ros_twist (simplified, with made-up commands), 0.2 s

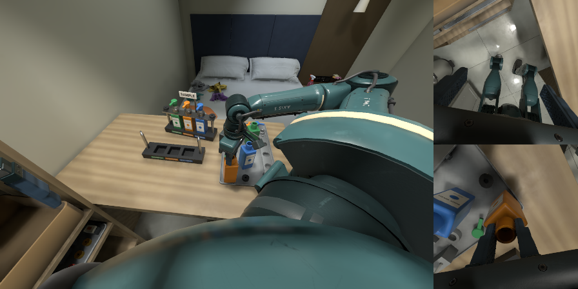R 289 -336 132, 0 1 -100, -25 97 1, 28. L 334 112 331, 0 0 -100, 0 -100 0, 110. Base. Head -45 45. Camera 87 -58 545, 50 -50 -71, -71 -71 0

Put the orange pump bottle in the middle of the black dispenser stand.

right_twist: {linear: {x: 0.001, y: 0.000, z: 0.002}, angular: {x: 0.00, y: 0.00, z: 0.00}}
right_gripper: {position: 0.023}
left_twist: {linear: {x: 0.000, y: 0.000, z: 0.000}, angular: {x: 0.00, y: 0.00, z: 0.00}}
left_gripper: {position: 0.110}
cmd_vel: {linear: {x: 0.000, y: 0.000}, angular: {z: 0.00}}
head: {pan: 0.00, tilt: 0.00}
